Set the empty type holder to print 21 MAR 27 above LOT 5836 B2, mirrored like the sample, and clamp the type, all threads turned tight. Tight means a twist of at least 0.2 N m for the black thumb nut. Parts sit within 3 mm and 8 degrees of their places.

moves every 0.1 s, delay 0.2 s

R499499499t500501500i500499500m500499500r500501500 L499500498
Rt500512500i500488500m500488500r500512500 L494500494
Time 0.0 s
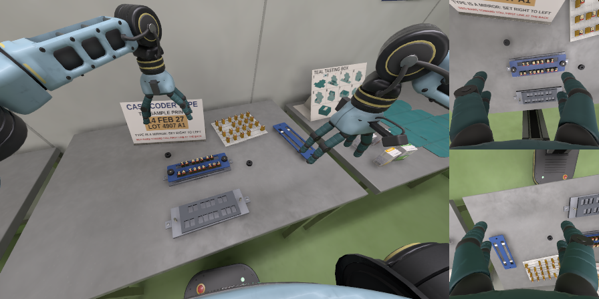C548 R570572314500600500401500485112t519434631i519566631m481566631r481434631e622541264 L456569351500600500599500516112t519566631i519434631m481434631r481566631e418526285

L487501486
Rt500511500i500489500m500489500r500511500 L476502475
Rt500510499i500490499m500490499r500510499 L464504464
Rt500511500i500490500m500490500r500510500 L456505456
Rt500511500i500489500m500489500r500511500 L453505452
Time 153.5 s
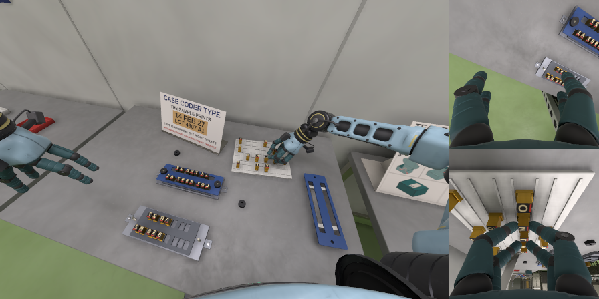C548 R553622352452587508485500401015t519484631i519515631m481509631r481490631e614549283 L403575299500600500599500516112t519566631i519434631m481434631r481566631e373542232

Rr500505500
Rt500504499i500495498m500496498r500504498
Rt500509496i500486494m500488493r500512493
Rt500514494i500479490m500480488r500519488
R500498499t500514494i500478490m500479488r500520488
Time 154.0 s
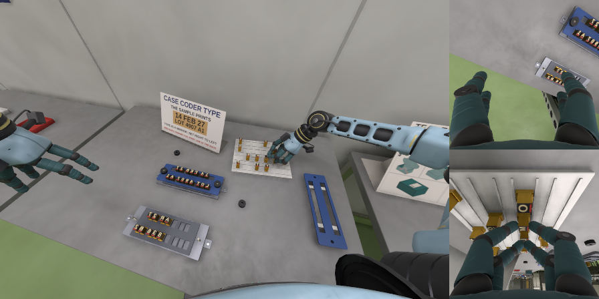C548 R553622352452587508485500401012t519485631i519514630m481506631r481493631e613549283 L403575299500600500599500516112t519566631i519434631m481434631r481566631e373542232

R500490499
R499481498
R494475495
R486475490500501500500
R472481481
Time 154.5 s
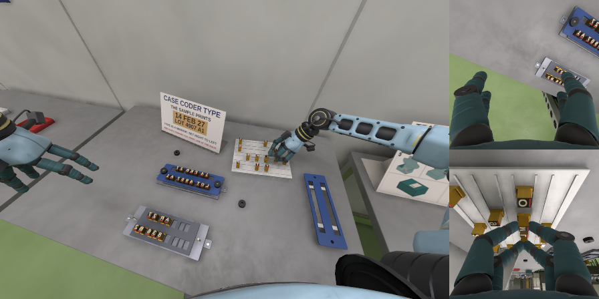C548 R553617351452587508485500401010t519486630i519513630m481505630r481494630e614548282 L403575299500600500599500516112t519566631i519434631m481434631r481566631e373542232

R459487472500502500500
R451493466e496493505
R447497463500502500500e494492508
R446499462e490491513
R445499461500502501500e485489517
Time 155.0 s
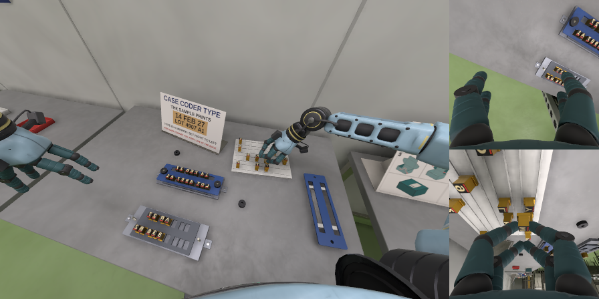C548 R537613341453588509482501402010t519486630i519513630m481505630r481494630e614546282 L403575299500600500599500516112t519566631i519434631m481434631r481566631e373543232

R446499462500502501500e481490521
R446499462499502501500e477488524
R446499461499502501500
R446500461500502501500
R446500462500502500500
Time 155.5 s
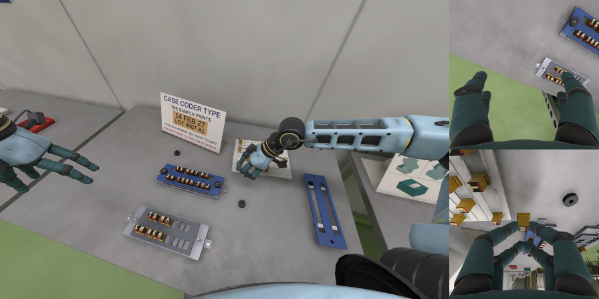C548 R513612326453588510479500402010t519486630i519513630m481505630r481494630e606541291 L403575299500600500599500516112t519566631i519434631m481434631r481566631e373542232

R446500462500502500500
R445499462500502501500e448490530
R445499462500502501500e444492527
R446499462500502501500e440496524
R446499462500502501500e438500520
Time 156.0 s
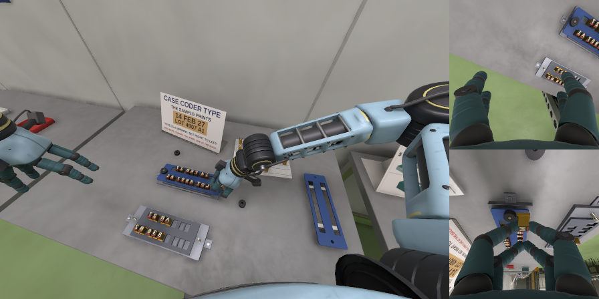C548 R490612310454588512476501403010t519486630i519513630m481505630r481494630e587536304 L403575299500600500599500516112t519566631i519434631m481434631r481566631e373542232

R446499462500502501500e436503516
R447500463500502501500e435505511
R450500465500502501500e439506506
R456501469500502501500e444508501
R466502476500502501500e458506499
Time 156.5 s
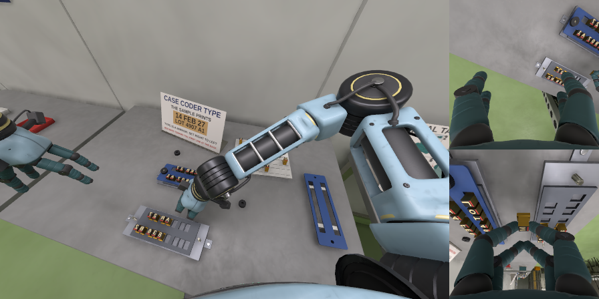C548 R467613295454588514474501404010t519486630i519513630m481505630r481494630e560537311 L403575299500600500599500516112t519566631i519434631m481434631r481566631e373542232

R476503483
R487503490
hold
hold
hold
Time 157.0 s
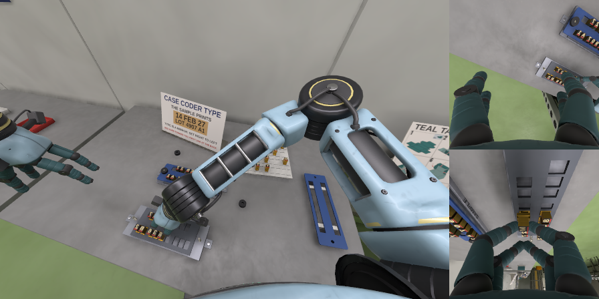C548 R457614289454588514472501404010t519486630i519513630m481505630r481494630e547539311 L403575299500600500599500516112t519566631i519434631m481434631r481566631e373542232

hold
hold
hold
R502499500
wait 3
R502505499498500501500
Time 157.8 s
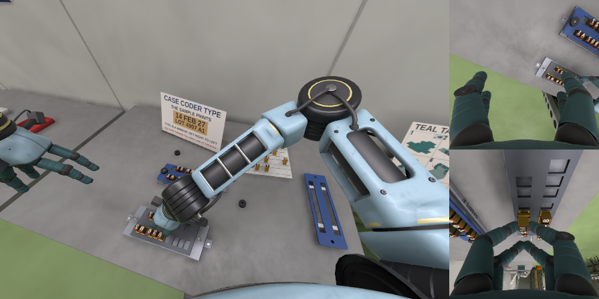C548 R457614289454587514472501404010t519486630i519513630m481505630r481494630e547539311 L403575299500600500599500516112t519566631i519434631m481434631r481566631e373542232

R502510499496500502500
R502514499
R501514500
R501512500499500501500
R501510499
R501507499
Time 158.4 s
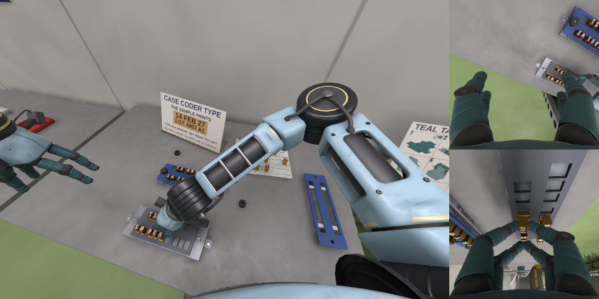C548 R457618289452587511472497404010t519486630i519513630m481505630r481494630e548543311 L403575299500600500599500516112t519566631i519434631m481434631r481566631e373542232

R501506499
hold
Rt500512495i500478489
hold
hold
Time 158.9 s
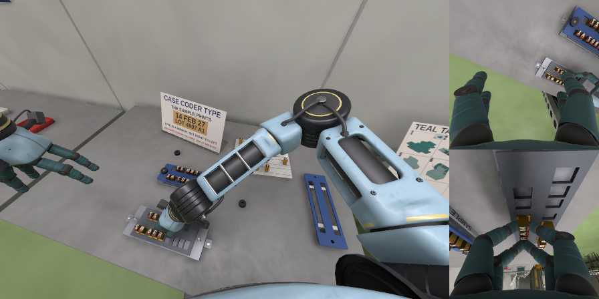C548 R457622289452587511472496404010t519486630i519513630m481505630r481494630e548545312 L403575299500600500599500516112t519566631i519434631m481434631r481566631e373542232

Rt500506498i500489495m500490495r500510495
Rt500501500i500501500m500499500r500499500
Rt500498500i500502500m500502500r500498500
Rt500496500i500504500m500504500r500496500
Rt500493500i500506500m500512500r500490500
Rt500493500i500506500m500512500r500490500
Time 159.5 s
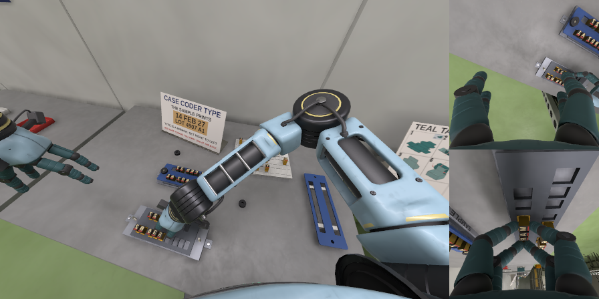C548 R457622289452587511472496404015t519484630i519515631m481507631r481491630e548545312 L403575299500600500599500516112t519566631i519434631m481434631r481566631e373542232

Rt500498500i500503500m500510500r500491500
Rm500506500
R501499499
R501498499
R501497499t500500501r500499501
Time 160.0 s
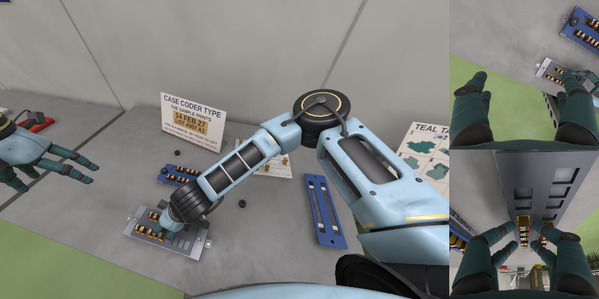C548 R457622289452587511472496404024t519480630i519520631m481519631r481481630e548545312 L403575299500600500599500516112t519566631i519434631m481434631r481566631e373542232

R501495499
R501492499
R501488499e501490499
R504485503
R509484509
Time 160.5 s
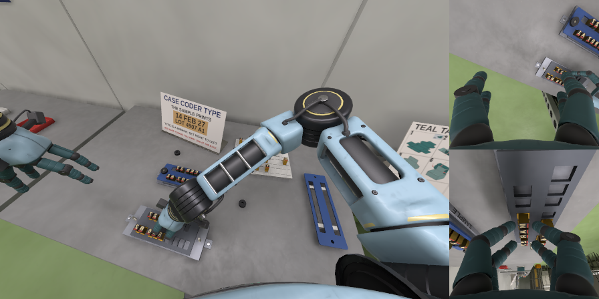C548 R457619289452587511472496404024t519479631i519520631m481520631r481480631e549544312 L403575299500600500599500516112t519566631i519434631m481434631r481566631e373542232

R517487521500499500500
R527491536501498500500
R535495548e548492499
R540498554501497499500e549493496
R541499556e548496494
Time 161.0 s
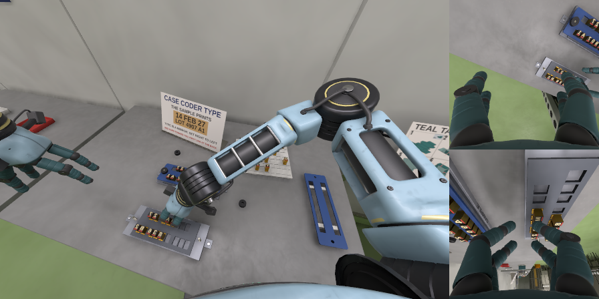C548 R465614299452587510473497404024t519480631i519520631m481520631r481480631e561539312 L403575299500600500599500516112t519566631i519434631m481434631r481566631e373542232

R542499556501497499500e545500492
R542499557
R542499556501497500500
R542500556501497500500
R542500556501497499500
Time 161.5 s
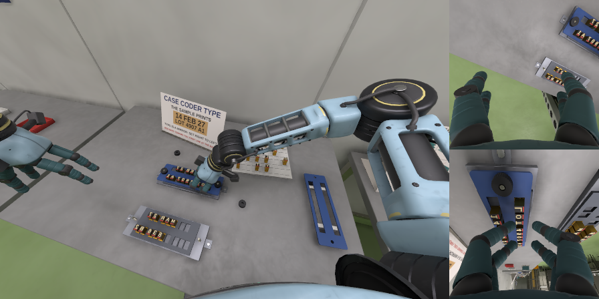C548 R482614323452587509477497403024t519480631i519520631m481520631r481480631e580540308 L403575299500600500599500516112t519566631i519434631m481434631r481566631e373543232

R542500557502497499500
R542499557502497499500
R542500556
R542499556501498499500
R540500554501497500500
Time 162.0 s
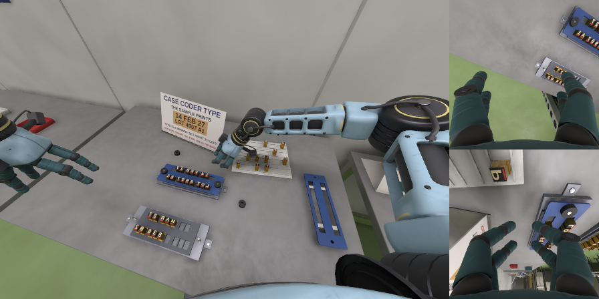C548 R500614347452587508481499402024t519480631i519520631m481520631r481480631e589546304 L403575299500600500599500516112t519566631i519434631m481434631r481566631e373542232

R538502550
R531505542502498500500
R523508531
R514510518501499499500
R507510508
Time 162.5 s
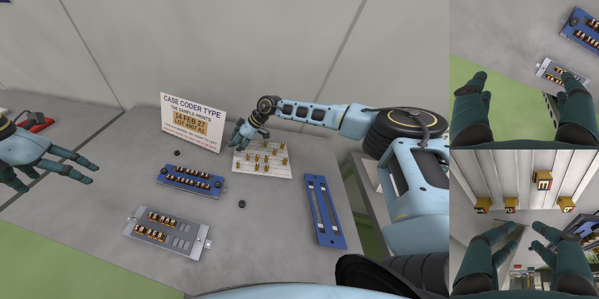C548 R514616367452587507485499401024t519480631i519520631m481520631r481480631e588551305 L403575299500600500599500516112t519566631i519434631m481434631r481566631e373542232

R503511502
R501512500
R501512499
R501510499
R500506499
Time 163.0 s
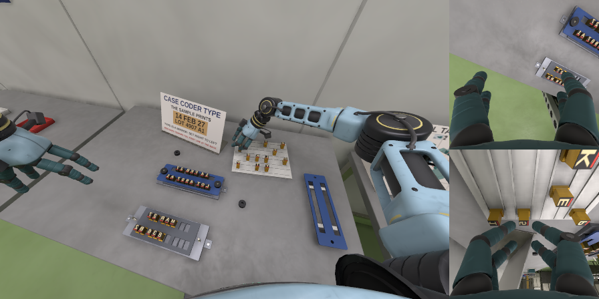C548 R516621370452588506485499401024t519480631i519520631m481520631r481480631e587554306 L403575299500600500599500516112t519566631i519434631m481434631r481566631e373543232

R500503499
hold
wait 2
Rt500506500i500496501m500496501r500506500
hold
Rt500506500i500496500m500495500
